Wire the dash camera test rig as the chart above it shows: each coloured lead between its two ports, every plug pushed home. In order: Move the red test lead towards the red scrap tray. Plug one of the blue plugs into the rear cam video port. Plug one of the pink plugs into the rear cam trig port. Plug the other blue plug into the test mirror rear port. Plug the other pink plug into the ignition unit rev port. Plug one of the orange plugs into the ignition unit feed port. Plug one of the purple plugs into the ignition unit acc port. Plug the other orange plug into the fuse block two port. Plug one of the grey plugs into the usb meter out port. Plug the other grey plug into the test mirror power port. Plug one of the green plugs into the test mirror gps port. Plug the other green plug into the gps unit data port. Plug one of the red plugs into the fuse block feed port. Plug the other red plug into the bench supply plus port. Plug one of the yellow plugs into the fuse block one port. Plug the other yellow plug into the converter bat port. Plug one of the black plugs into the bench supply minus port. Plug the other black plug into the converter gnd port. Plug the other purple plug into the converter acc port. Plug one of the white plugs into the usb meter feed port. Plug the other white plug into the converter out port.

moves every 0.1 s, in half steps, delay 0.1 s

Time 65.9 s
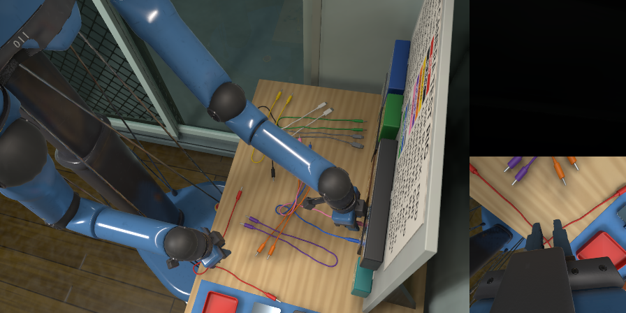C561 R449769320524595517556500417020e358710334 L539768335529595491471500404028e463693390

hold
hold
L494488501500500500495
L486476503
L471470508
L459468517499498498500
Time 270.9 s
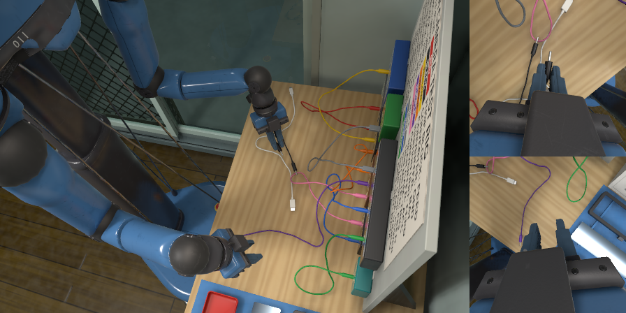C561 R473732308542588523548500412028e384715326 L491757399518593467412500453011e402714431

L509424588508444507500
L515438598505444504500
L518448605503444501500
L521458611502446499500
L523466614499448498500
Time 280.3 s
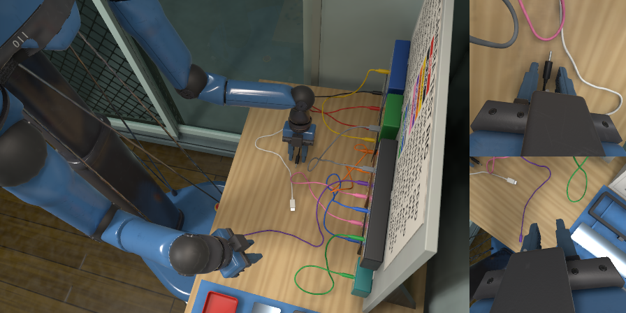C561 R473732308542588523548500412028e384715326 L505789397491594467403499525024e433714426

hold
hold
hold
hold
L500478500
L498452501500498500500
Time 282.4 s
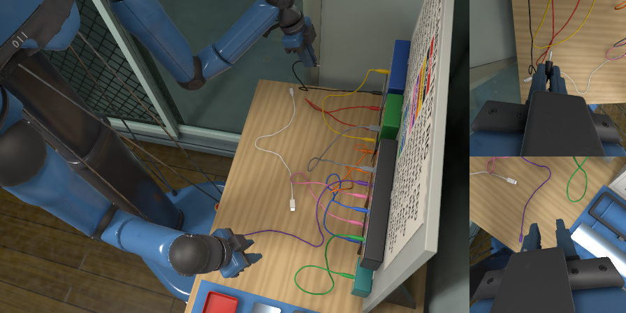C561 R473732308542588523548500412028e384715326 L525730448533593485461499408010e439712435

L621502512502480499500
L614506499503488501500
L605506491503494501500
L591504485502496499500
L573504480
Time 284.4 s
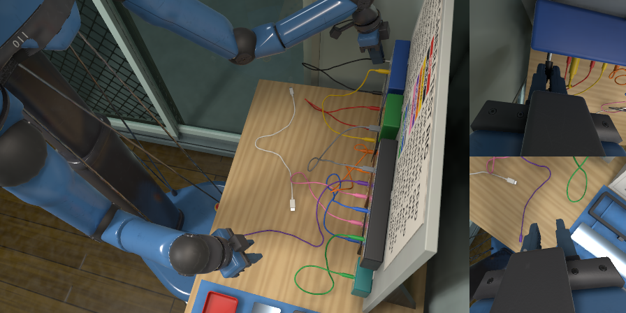C561 R473732308542588523548500412028e384715326 L568732443532594490471500404011e473696437

L513500495
L513498495501500497500
L516498496
L513498495
L516496496
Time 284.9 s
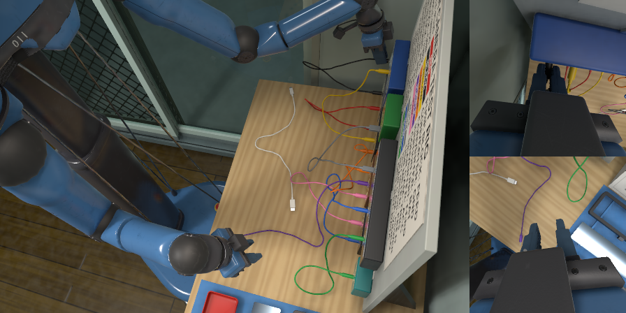C561 R473732309542588523548500413028e384715326 L570732443532594491472500404010e474695437

L520496494
L524496494
L526496493
L523496493
L528496492
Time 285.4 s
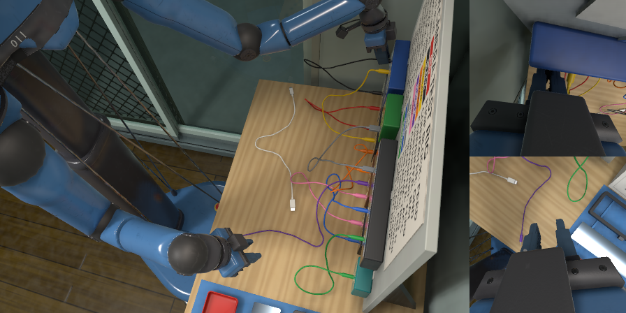C561 R473731309542588523548500413028e384715326 L571732442530595491472500404011e477693437

L532496492
L536496491
L508506498500500500500
L504506500500500500500
L505506497
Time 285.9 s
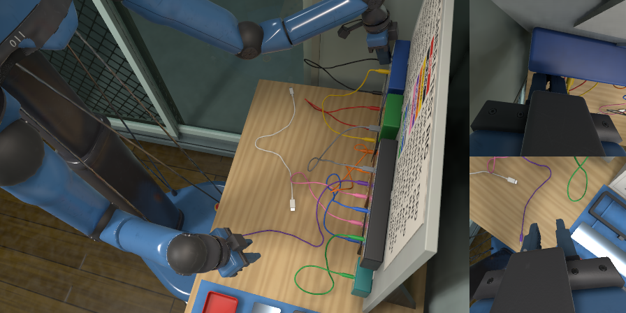C561 R473732308542588523548500412028e384715326 L572732442529595491472500404011e478692436

hold
hold
hold
L504502500500500500500
hold
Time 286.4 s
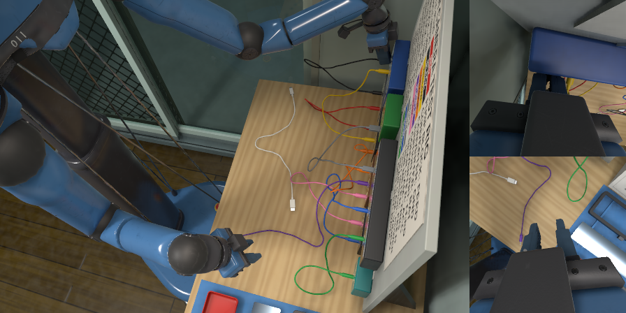C561 R473732308542588523548500412028e384715326 L572732442529595491472500404011e478692436

hold
hold
hold
L500500500
hold
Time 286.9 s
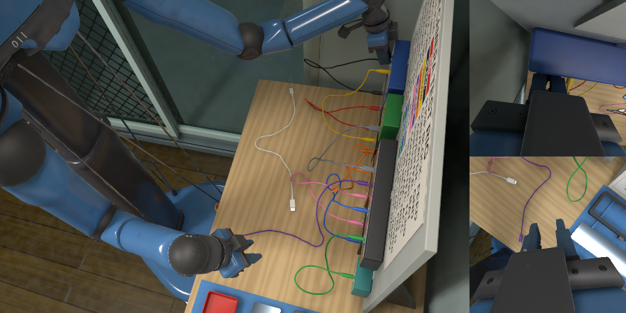C561 R473732308542588523548500412028e384715326 L572732442530595491472500404011e477692436

hold
hold
L500498500
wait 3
L500500500500500500517
L502502499
L504504500
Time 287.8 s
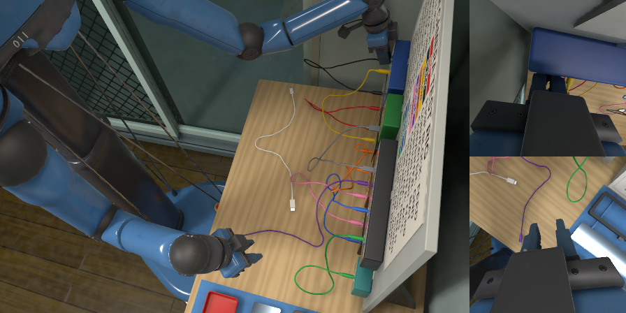C561 R473732308542588523548500412028e384715326 L572732442529595491472500404011e477692437

hold
hold
L503504496
hold
hold
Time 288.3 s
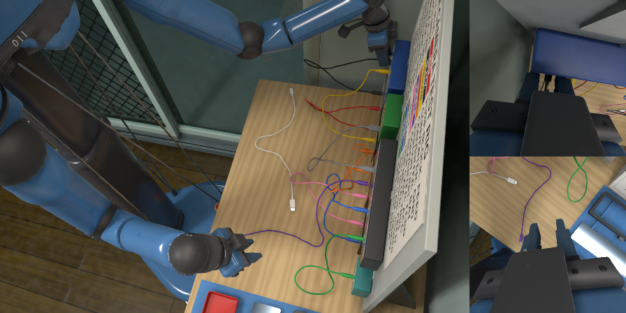C561 R473732309542588523548500413028e384715326 L572733443529595491472500404027e478692437

hold
L501502497500500500503
L490488498
L475472504
L447468516
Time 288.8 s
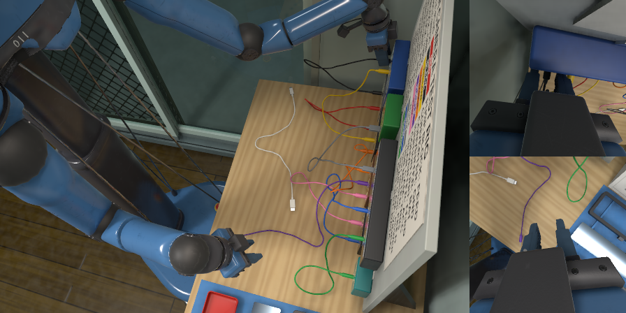C561 R474732308542588523548500412028e384715326 L570730443530595492472500404029e476694437

L422478520500502500500
L403494505498512501500
L396510482498526501500
L403526447500542500500
L413536414500556500500
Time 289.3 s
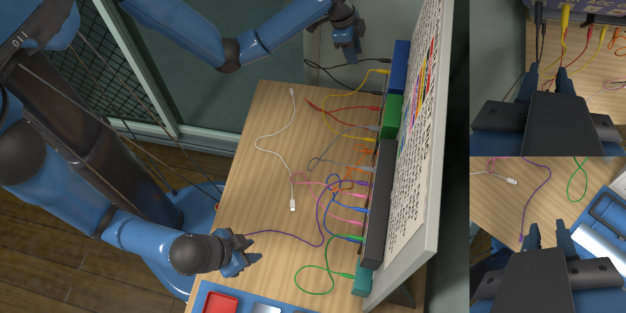C561 R473732309542588523548500412028e384715326 L545729440528595486455500411030e457706435

L417540401500562500500
L418540398500564500500
L417540401498562501500
L415540404498562501500
L415538404498564501500
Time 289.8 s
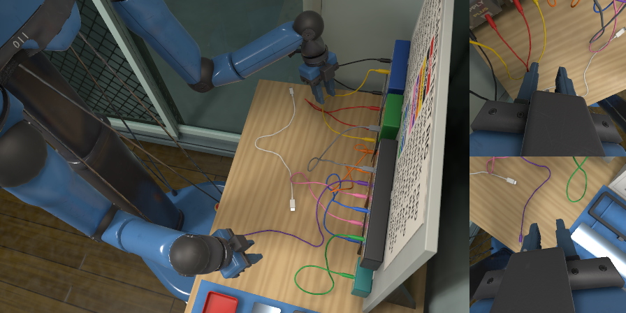C561 R474732308542588523548500412028e384715326 L523740413516595473413501451030e439713428

L417538404498564501500
L417538404498562501500
L415540404498562501500
L416540406498562501500
L417538408498562501500
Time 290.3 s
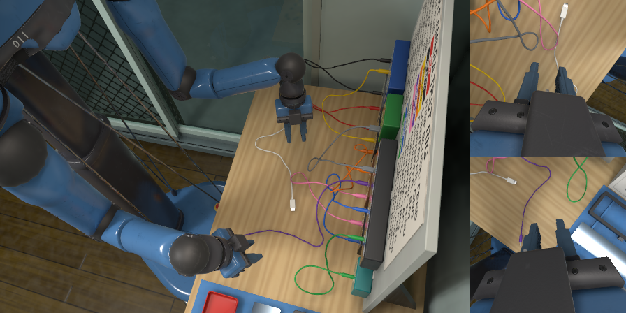C561 R474732308542588523548500412028e384715326 L500751387498595468400500509030e426715426

L415538409498562501500
L417538408498562501500
L417538408496562502500
L417538410496562502500
L417538410498562501500
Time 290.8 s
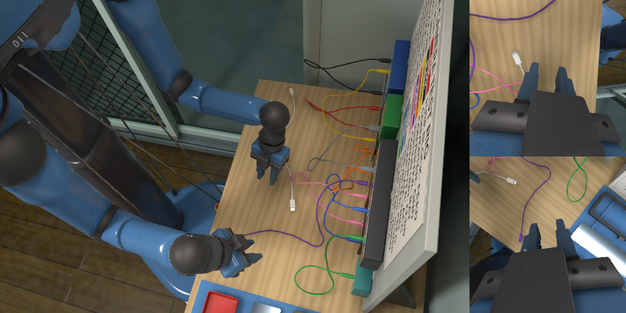C561 R473732308542588523548500412028e384715326 L477761362479594474422500563030e424715424

L417538410498562501500
L417538410498562501500
L420538411498560501500
L430546421498554501500
L442552435498544501500
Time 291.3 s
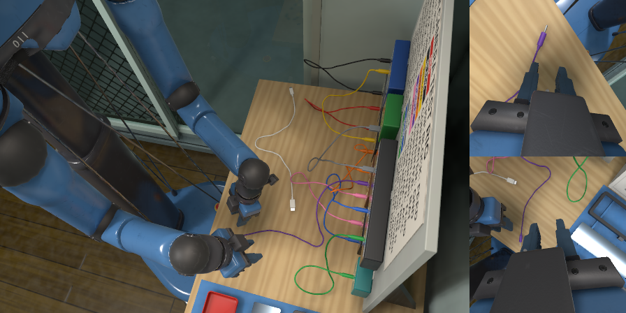C561 R473732308542588523548500412028e384715326 L455773339468594489468500595030e429713411

L463556458498528501500
L484554481498514501500
L495546496
L499534498
L502526499
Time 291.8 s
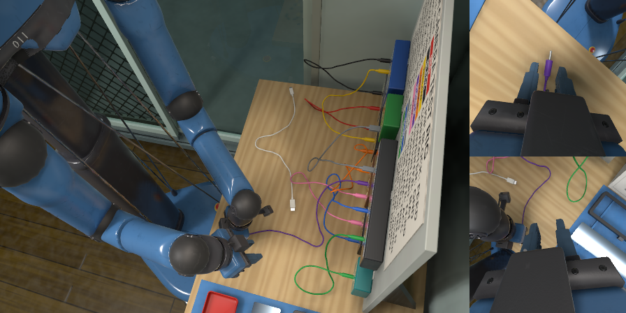C561 R474732308542588523548500412028e384715326 L450786333466594493482500598030e431711404

L502520499
L500512500
hold
hold
L500500500500500500470
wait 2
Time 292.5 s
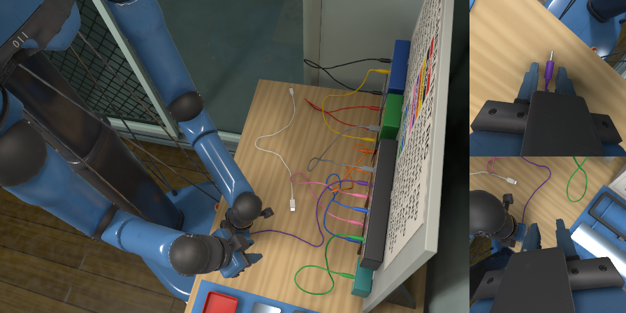C561 R473732308542588523548500412028e384715326 L450789333466594493482500598030e432710404

hold
hold
hold
hold
hold
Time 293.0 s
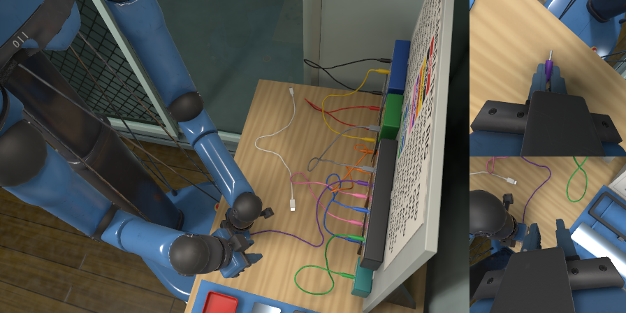C561 R474732308542588523548500412028e384715326 L450789333466594493482500598010e432710404

L500480500
L500454500
L498424501497492508500
L499398503497482520500
L502382504492468536500
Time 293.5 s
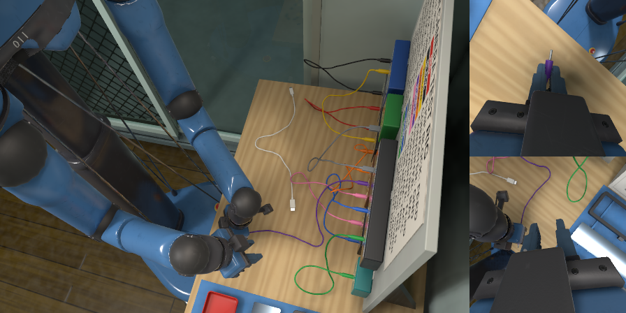C561 R473732308542588523548500412028e384715326 L450776333463592490477501597010e431712407

L505376504484454547500
L512376510478446549500
L521378519476442544500
L528386528474442533500
L534394536476440524500
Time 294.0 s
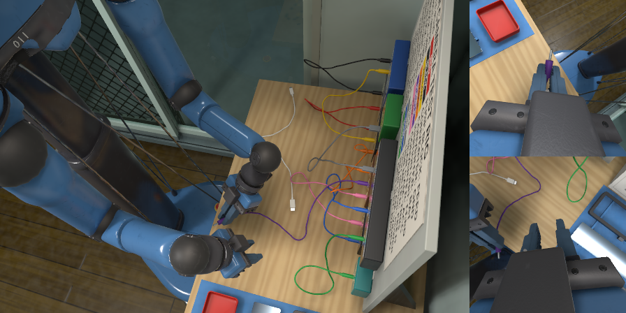C561 R474732308542588523548500413028e384715326 L454743336445569452435501576010e427714420

L543400543478440518500
L548404549481440515500
L553414563482442509500
L556426574485444506500
L556446582488452504500
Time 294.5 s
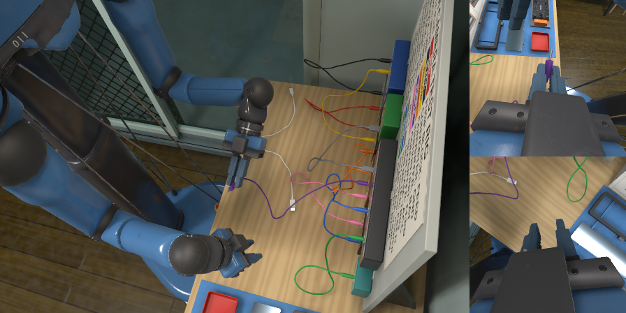C561 R473732308542588523548500413028e384715326 L466718351474551418405501530010e411715431

L553462585490460503500
L551476586494468501500
L549486587498472501500
L551492591500476500500
L554496596502476499500
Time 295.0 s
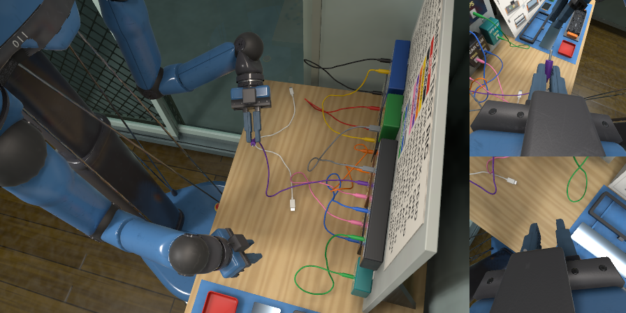C561 R473732308542588523548500412028e384715326 L480709375502545411400500497010e406714428

L562502599507470501500
L573508602511462503500
L585518600519454506500
L593528594528446510500
L601538583536438517500
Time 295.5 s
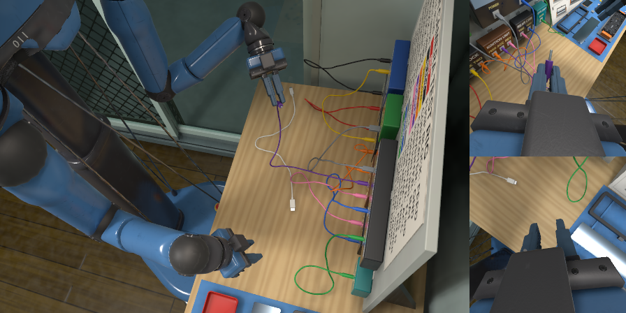C561 R473732308542588523548500412028e384715326 L500712402530555422407500464010e415715427

L606544576540434525500
L607546573538430530500
L604546570534430534500
L599542561527436535500
L595536550522444534500
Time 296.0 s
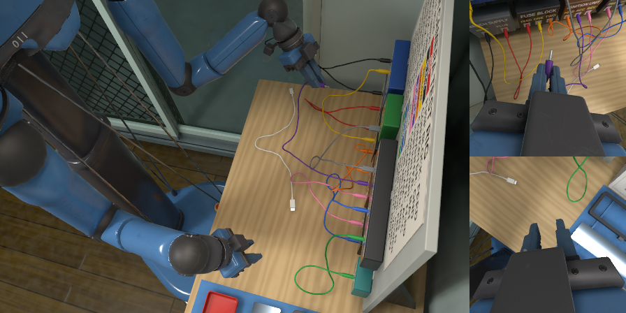C561 R473732308542588523548500412028e384715326 L528724421544585470445499416010e436713430

L593530531516458526500
L587524511508474516500
L578518498504486507500
L570512491502492504500
L555508489
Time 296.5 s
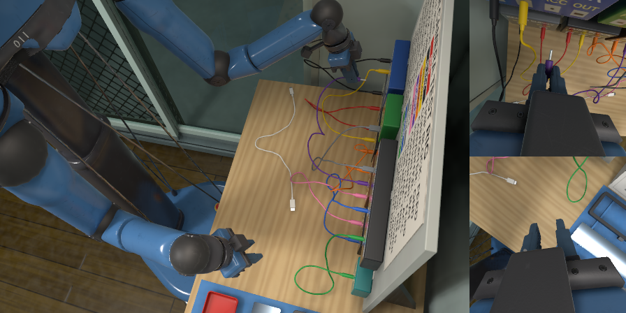C561 R474732308542588523548500412028e384715326 L551731426534594490471500404010e459705430

L543506491
L530504493
L521502493
L512500496
hold
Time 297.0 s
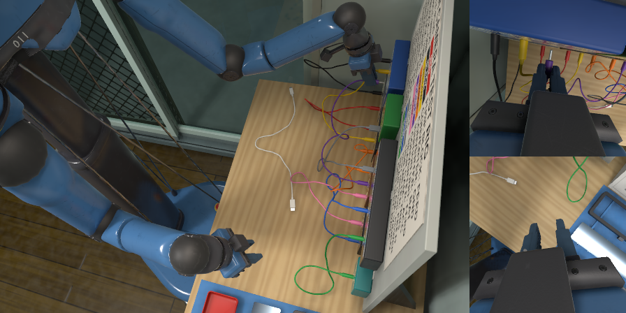C561 R474732308542588523548500412028e384715326 L561732424533594490472500404010e465702429

L498500501
hold
hold
L503502501
L505504502
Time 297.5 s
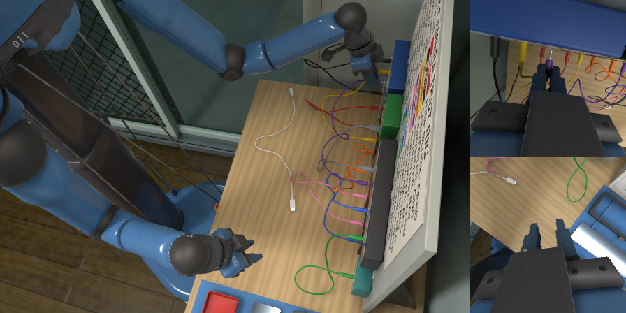C561 R473732308542588523548500412028e384715326 L561732424534594490472500404010e465702429

L507502501
L508500498
L510500497
L512500496
L512500496
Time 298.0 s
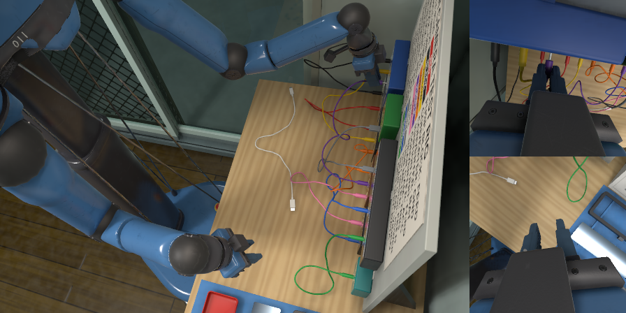C561 R473732308542588523548500412028e384715326 L562733424533594490472500404010e467701429

L516498496
L518498495
L516498496
L518498495
L521498493
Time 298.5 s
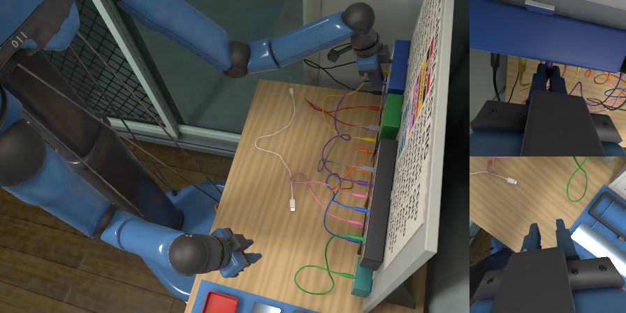C561 R473732308542588523548500413028e384715326 L564733424532594490472500404010e469699429

L524498494
L526496493
L526496493
L530496493
L506504499500500500500
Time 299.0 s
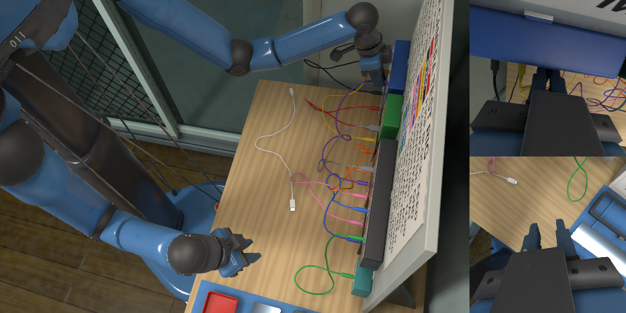C561 R472731309543587523548500413028e384715326 L565733423531595491472500404010e471698428

hold
hold
hold
hold
hold
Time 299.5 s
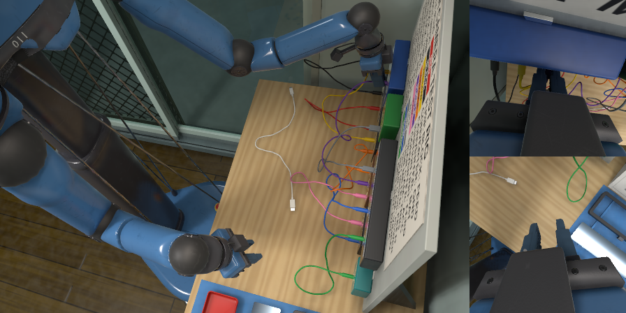C561 R473732308542588523548500412028e384715326 L565733423530595491472500404010e471698428

L504502500500500500500
hold
hold
hold
hold
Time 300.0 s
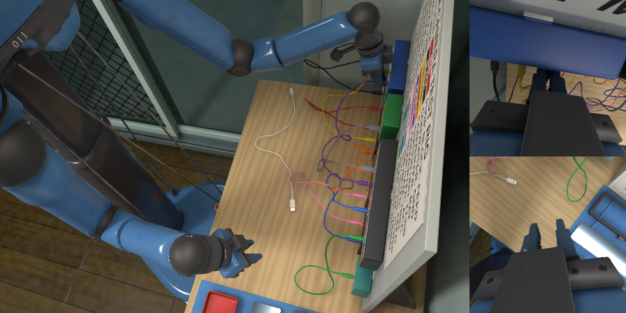C561 R473732308542588523548500412028e384715326 L565733423530595491472500404010e471698428

L504502500500500500518
hold
L506502499
hold
hold
L500500500499500498500
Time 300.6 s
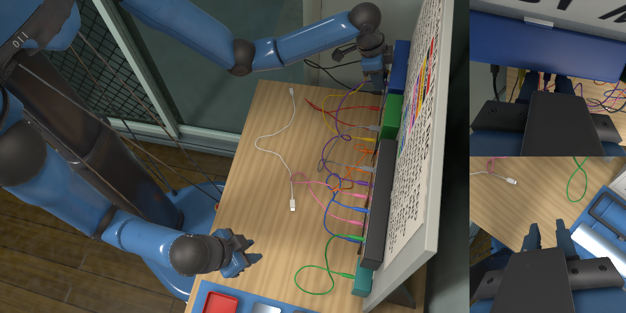C561 R474732308542588523548500412028e384715326 L566733423530595491472500404028e471698428

hold
hold
hold
hold
L500500500
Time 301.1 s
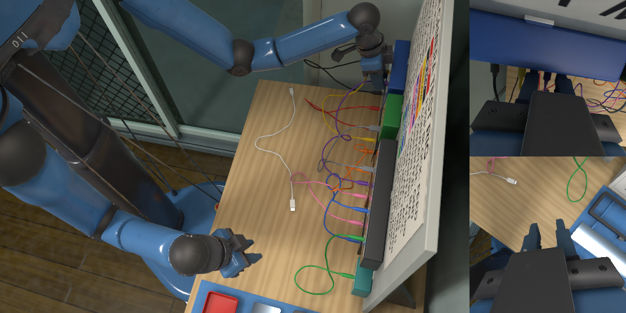C561 R473732308542588523548500412028e384715326 L566733423530595490472499404028e471698429

hold
L498498501500500500503
L488484504
L472468508
L447468514
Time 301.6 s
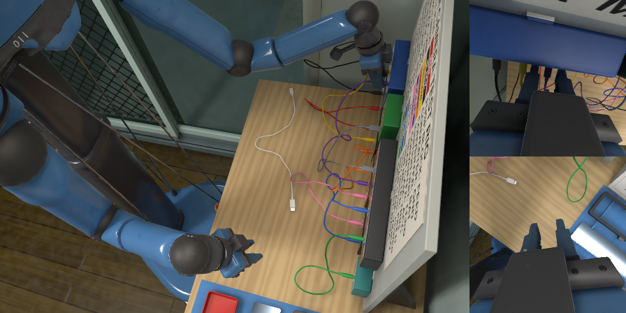C561 R474732308542588523548500412028e384715326 L563730424531595490472500404031e469699429

L422478524500498500500
L408502536500480500500
L402528546501460502500
L414552556501436502500
L427570560500416500500
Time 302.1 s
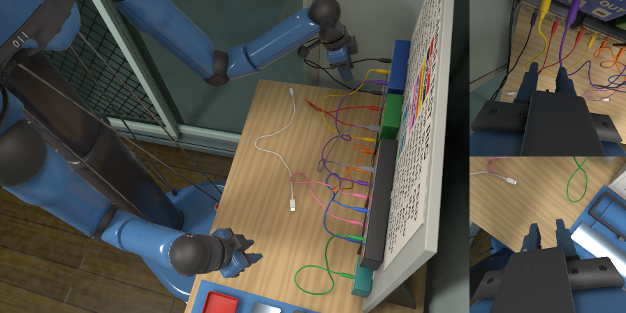C561 R473732308542588523548500413028e384715326 L540733435532595500500500400031e449710430

L435578561502408499500
L435578561502408499500
L434578559502408499500
L431578558502408499500
L431576558502406499500
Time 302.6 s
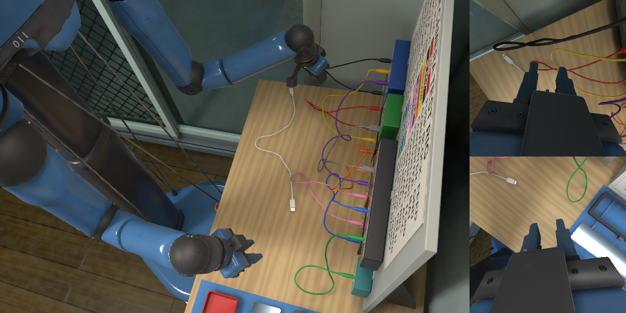C561 R474732308542588523548500412028e384715326 L522755451521594526577500436031e431714429

L430576556502408499500
L434578550503414501500
L441580546503420501500
L458576533502444499500
L477570516500472500500
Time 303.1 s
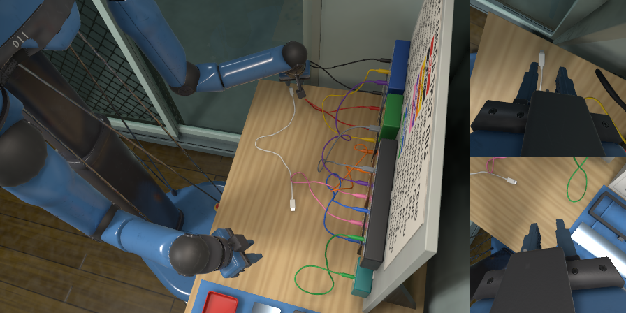C561 R474732308542588523548500412028e384715326 L506776464498594535600500506031e429714430

L491556505500488500500
L498540501
L499530498
L499522498
L500512500
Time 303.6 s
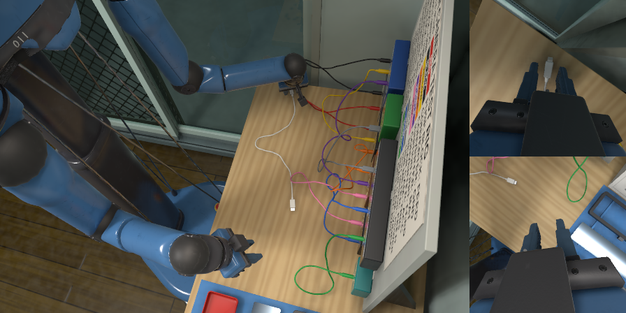C561 R474732308542588523548500412028e384715326 L504788465496594534599500511031e431714431

L500504500
hold
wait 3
L500500500500500500469
hold
hold
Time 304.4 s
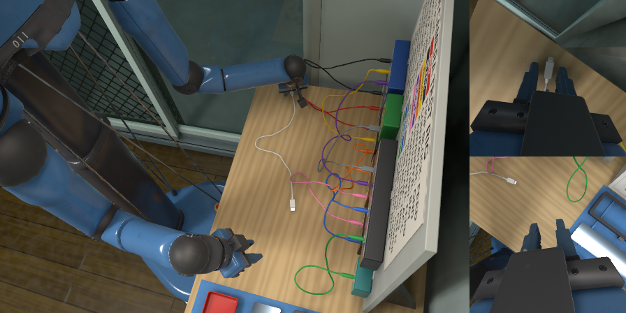C561 R474732308542588523548500412028e384715326 L504788465496594534599500511031e431714431

L500498500
hold
hold
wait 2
L500476500
L500448500500504500500
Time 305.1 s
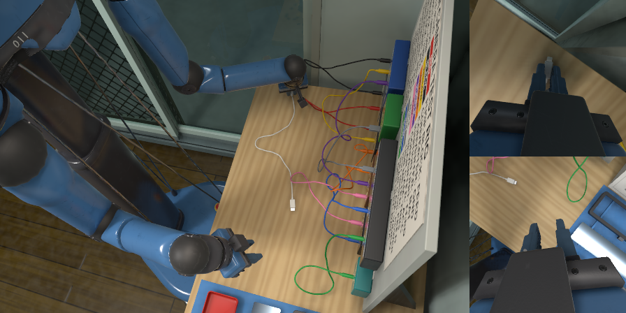C561 R474732308542588523548500412028e384715326 L504788465496594534599500511012e430714431

L499426494500516500500
L496414488498532501500
L493412479498552501500
L494416467498572501500
L498416452498586501500
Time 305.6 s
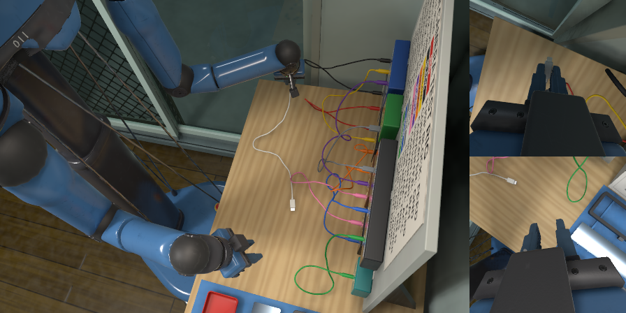C561 R474732308542588523548500412028e384715326 L504766461507594533598500480012e419715429

L502414438498592501500
L511416420500594500500
L516418404500592500500
L523422396500588500500
L530426392499586498500
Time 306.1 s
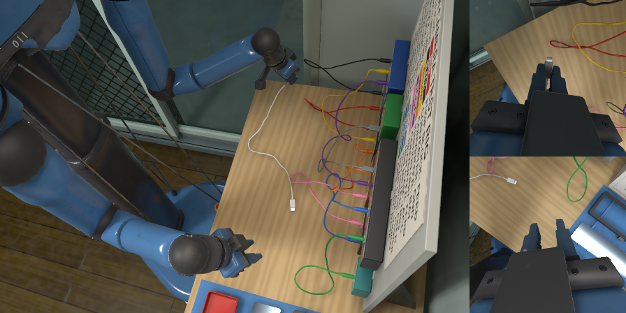C561 R473732308542588523548500412028e384715326 L506743440529594517549501413012e414715428

L546436393497580499500
L563450395497570499500
L585470407499556498500
L602486418500544500500
L612496429500532500500
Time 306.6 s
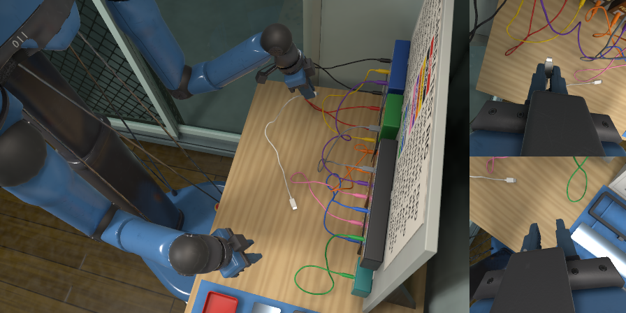C561 R473732308542588523548500412028e384715326 L522730413534594496487500401012e436713425

L611502440499522498500
L601504455497514499500
L585502465497508499500
L564502476
L546502485
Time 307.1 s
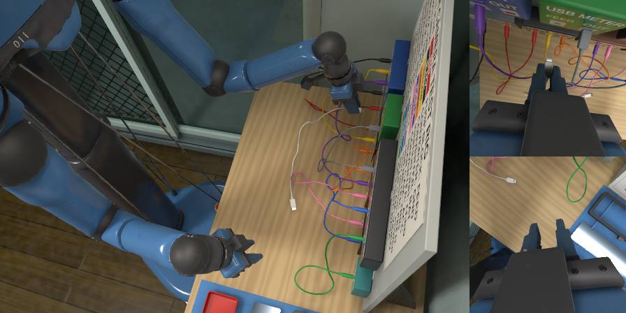C561 R474732308542588523548500412028e384715326 L549731400532594490472500404012e458705420

L535502489
L525502492
hold
L503500501
hold
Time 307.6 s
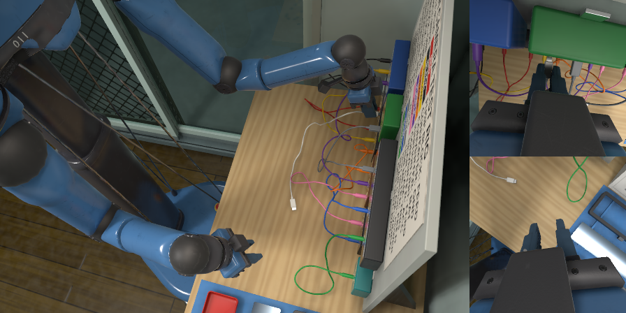C561 R474732308542588523548500412028e384715326 L555732398533594490472500404012e462703419

L500498500
hold
hold
hold
L501500497
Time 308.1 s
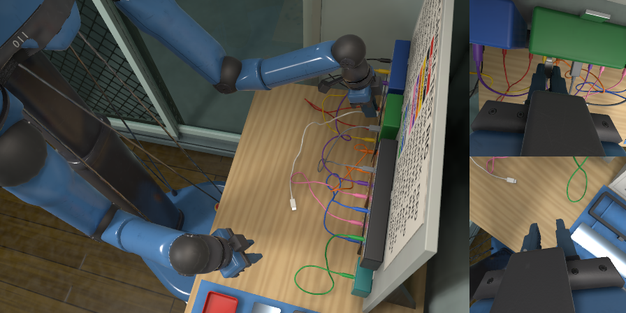C561 R474732308542588523548500412028e384715326 L555732398533594490472499404012e462703419

hold
hold
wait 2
L501498502502500499500
L504498503
L505498502
